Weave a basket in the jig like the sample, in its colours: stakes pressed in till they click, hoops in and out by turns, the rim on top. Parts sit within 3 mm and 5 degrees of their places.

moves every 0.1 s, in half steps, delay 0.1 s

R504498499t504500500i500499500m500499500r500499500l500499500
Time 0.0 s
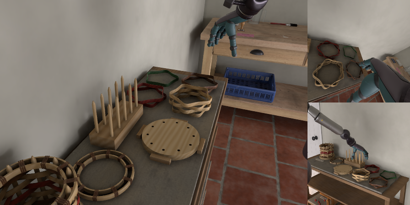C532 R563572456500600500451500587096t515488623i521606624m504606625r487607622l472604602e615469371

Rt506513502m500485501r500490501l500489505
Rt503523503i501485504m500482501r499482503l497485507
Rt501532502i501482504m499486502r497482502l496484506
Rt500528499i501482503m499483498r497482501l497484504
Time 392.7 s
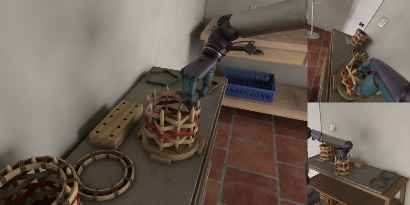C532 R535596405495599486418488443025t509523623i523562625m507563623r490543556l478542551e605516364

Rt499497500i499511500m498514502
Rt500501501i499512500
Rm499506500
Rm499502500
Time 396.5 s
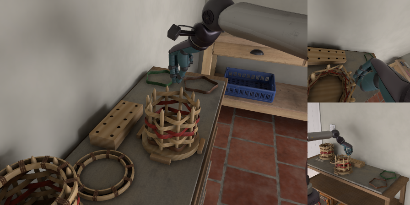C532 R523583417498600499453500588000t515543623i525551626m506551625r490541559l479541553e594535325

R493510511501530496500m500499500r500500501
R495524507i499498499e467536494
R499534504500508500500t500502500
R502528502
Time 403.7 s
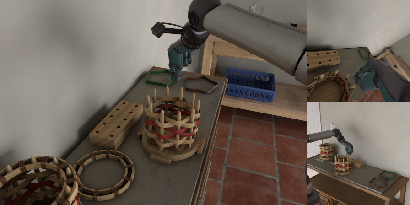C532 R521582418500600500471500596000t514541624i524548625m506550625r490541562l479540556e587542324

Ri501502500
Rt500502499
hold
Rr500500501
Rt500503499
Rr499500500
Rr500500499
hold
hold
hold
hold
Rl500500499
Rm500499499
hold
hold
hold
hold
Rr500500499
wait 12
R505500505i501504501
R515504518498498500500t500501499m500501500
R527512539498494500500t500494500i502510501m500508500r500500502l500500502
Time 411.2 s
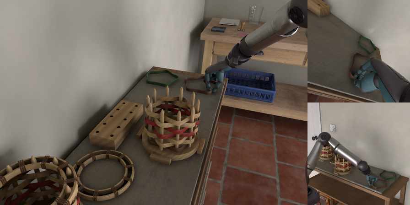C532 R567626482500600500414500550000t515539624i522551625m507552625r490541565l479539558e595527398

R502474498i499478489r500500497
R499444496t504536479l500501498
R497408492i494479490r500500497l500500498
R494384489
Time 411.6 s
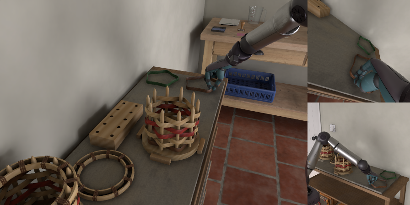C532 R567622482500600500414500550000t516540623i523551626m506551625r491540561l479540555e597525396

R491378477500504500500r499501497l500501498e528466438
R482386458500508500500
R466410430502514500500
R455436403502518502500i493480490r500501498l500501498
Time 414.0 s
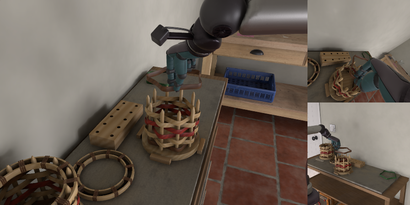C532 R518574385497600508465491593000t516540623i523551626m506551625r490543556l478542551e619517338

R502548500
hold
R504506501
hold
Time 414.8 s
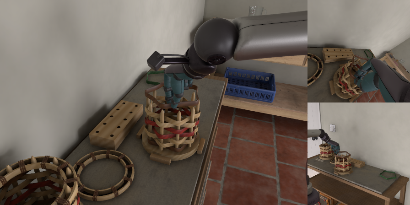C532 R517584383498600508466491594000t515540623i523551626m506551625r490543556l478542551e616519335

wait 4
R503498504
Re499504494
hold
hold
hold
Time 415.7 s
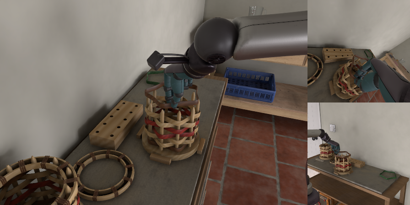C532 R517584384498600508466491594000t515540623i523551626m506551625r490543556l478542551e616519334

R502502500509504505500
R500506498515508506500
R499512496515508506500
R502516500
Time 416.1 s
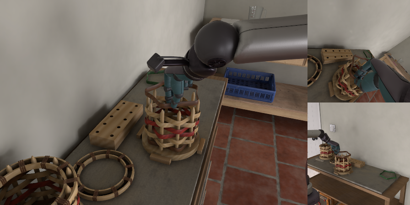C532 R517584384496599512468487594000t515540623i523551626m506551625r490543556l478542551e616520332

R504520501
R504520501
R502520500
R502520502
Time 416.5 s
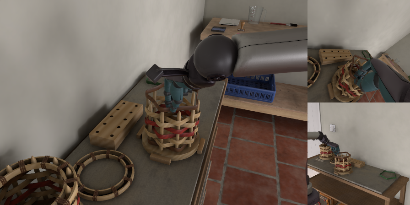C532 R517587384495599516470483594000t515540623i523551626m506551625r490543556l478542551e615522328

R502516502498500500500
R502510502496500501500
hold
hold
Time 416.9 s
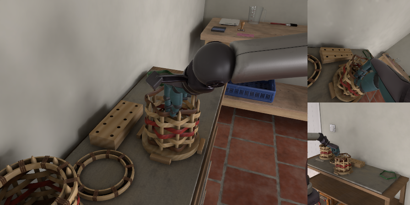C532 R517590384495599515470484594000t515540623i523550626m506551625r490543556l478542551e614523328

hold
R502502500
R502506500498500498500
R502508500497500496500
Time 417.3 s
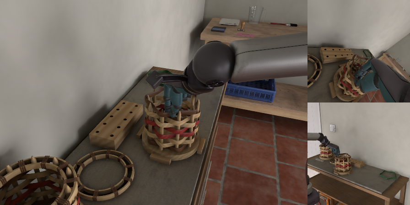C532 R517591384495599514470485594000t515540623i523551626m506551625r490543556l478542551e614523328

R502510500499500492500
R502510500499500490500
R502512500
R502512502499500496500
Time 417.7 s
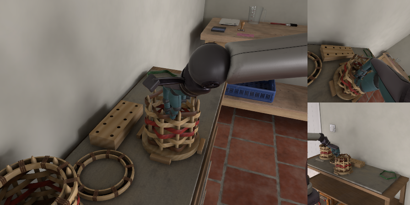C532 R517593384500599513469487594000t515540623i523550626m506551625r490543556l478542551e611523329

R502512500
R502514500
R502516500
R502520500t502535480m498481487
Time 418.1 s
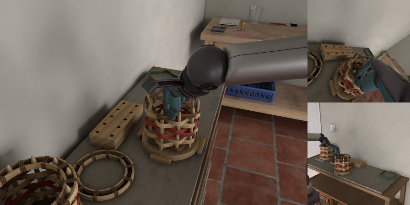C532 R517594384500599514469487594000t515540623i523550626m506551625r490543556l478542551e611524328

R502520500
R502522500
R502524500
R504522499
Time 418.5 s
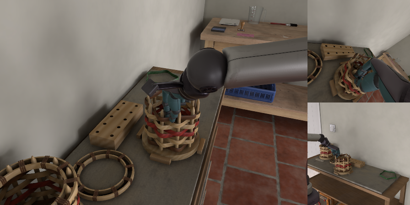C532 R517595384499599514469487594000t515539624i523550625m507551625r490543556l478542551e610524328

Rt506537478m498482488
hold
hold
hold
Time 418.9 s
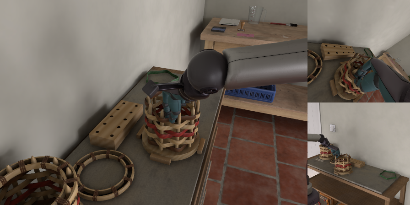C532 R517595384499599514469487594000t515540623i523550626m506551625r490543556l478542551e610524328

R502506500
R502496500500500500500
R502494502
hold
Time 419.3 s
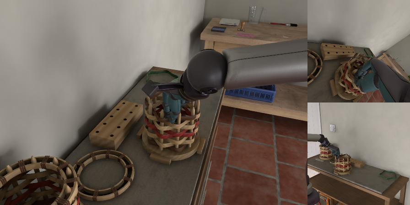C532 R517595384499599514469486594000t515540623i523550626m506551625r490543556l478542551e611524328

hold
hold
hold
hold
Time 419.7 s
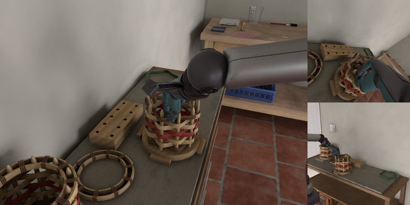C532 R517595384499599514469486594000t515540623i523550626m506551625r490543556l478542551e611524328

Rt501500498i501508502m501508500
Rt504474502
Rt508460502i502518503m502508499
Rt508459501i502518503m502508499
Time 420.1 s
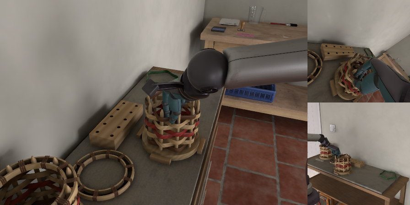C532 R517595384499599514469486594015t518527625i524557627m507558625r490543556l478542551e611524328

Rt501468497i503518502m501511501
Rt495477495i500518500m498511502
Rt494481493i497513499m497508501
Rt495484493i496510499m497504500
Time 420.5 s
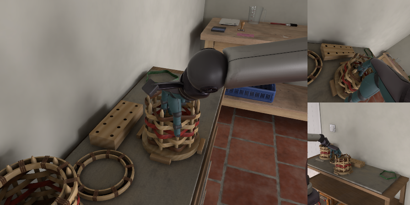C532 R517595384499599514469486594075t519485622i526580629m507570625r490543556l478542551e611524328

Ri497508499
Ri499508499
Ri499508499
Ri500508498
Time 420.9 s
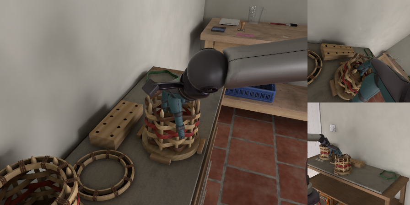C532 R517595384499599514469487594092t516473617i522588629m505572625r490543556l478542551e611524328

Ri500508498
Ri500508498
R502488500
R502468500i500508498
R502448502i501508498
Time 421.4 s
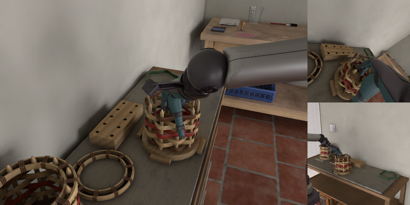C532 R517594384499599514469487594095t516473617i522595627m505572625r490543556l478542551e611524328

R504440501i501508498
R504450501i501508497
R502470502i500508497
R502486502i500507497
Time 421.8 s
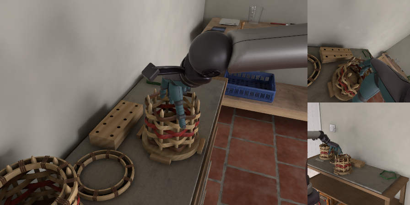C532 R517586384499599514469486594096t516473617i522603625m505572625r490543556l478542551e613522330

Ri500507497
Ri501507497
Ri501507497
Ri500509496r500497505
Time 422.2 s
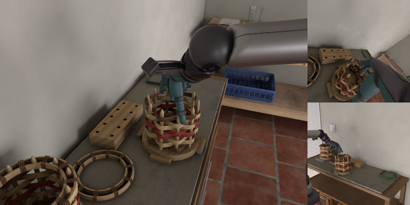C532 R517584384499599514469486594096t516473617i522607624m505572625r490543556l478542551e614522331

Ri500507496r499499507
Ri500507496r499499508
Ri501507496r498500508
Rr498501509
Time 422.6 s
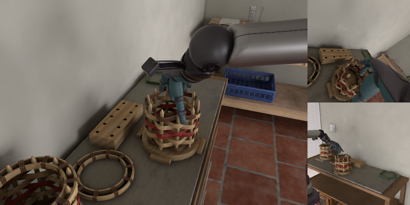C532 R517584384499599514469486594096t516473617i522613621m505572625r490541562l478542551e614522331

Ri501507496r499501509
Ri501507496r500502509
Ri501507496r500503509
Ri500507496r500504509
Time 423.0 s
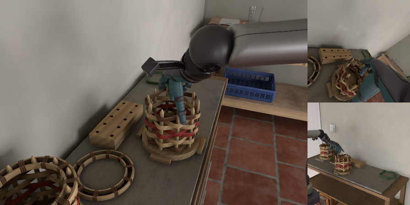C532 R517584384499599514469486594096t516473617i523618619m505572625r488542574l478542551e614522331

Ri500507495r500505509
Ri500506495r500506509
Rr500507509
Ri501506496r500508508
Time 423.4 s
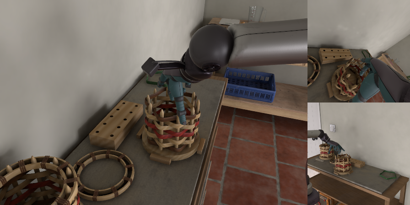C532 R517584384499599514469486594096t516473617i523624615m505572625r488547586l478542551e614522331

Rr500508508
Ri500504497r500509508
R501498510496504503500i500501499r500510507
R499498524495508507500r500511506
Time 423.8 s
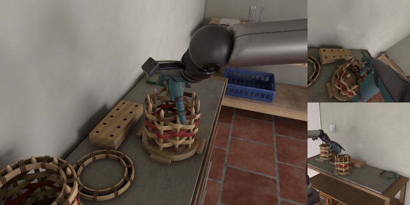C532 R517584384499599514469486594096t516473617i524629611m505572625r488558597l478542551e614522331

R498498543489514511500r499512506
R497498557488520516500r499512505
R496496563486522516500r499513504
R496496561486522516500r500513503
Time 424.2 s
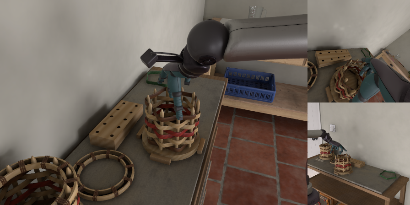C532 R516584389495599509477490597096t516473617i524627613m505572625r488573605l478542551e612521333

R497496551488518514500r500513502
R499498536491514509500r500510502
R501498522495508507500r499507502
Rr499505502
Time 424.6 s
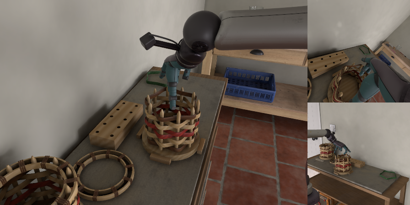C532 R515584398487599503489496599096t516473617i524627613m505572625r487589609l478542551e609521336

Rr500505502
Rr500504502
Rr500504502
Rr500504502
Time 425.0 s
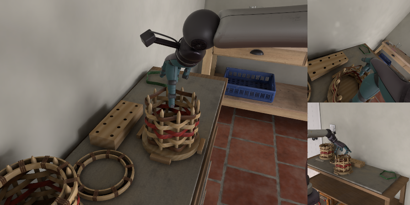C532 R515584399486599502490496599096t516473616i524627613m505572625r487597613l478542551e608521336

Rr500505502
Rr500505501
Rr500505501
Rr500505501
Rr500505501
Rr499505501
Rr499505500
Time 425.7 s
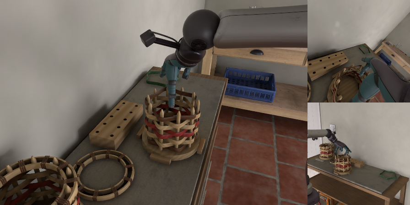C532 R515584399486599502490496599096t516473616i524627613m505572625r487607615l478542551e608521336

Rr499506500
Rr500506500
R502502502r500505499
R503506504500500502500r500506499
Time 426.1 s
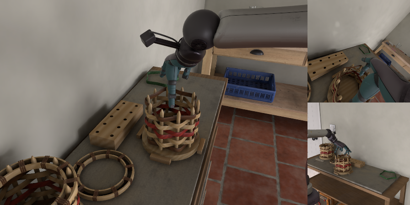C532 R515584399486599502490496599096t516473616i524627613m505572625r485615615l478542551e608521336

R503510504r500506499
R503512504501502504500r500505499
R502510502r500505498
R504510501503502504500r499506498
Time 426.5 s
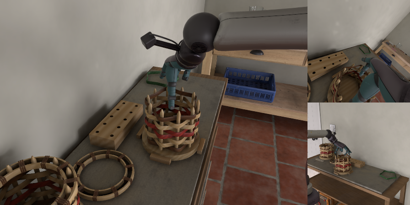C532 R515585400485599503491496599096t516473616i524627613m505572625r485622614l478542551e608521336

R504512501
R504512501r500504498
R502512502
R502514502r500502499
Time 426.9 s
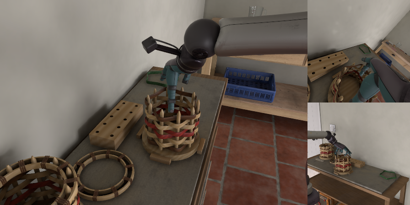C532 R515588400484599504491495599096t516473616i524627613m505572625r485628612l478542551e608522335

R502514502
R502514502
R502512502
R502512502
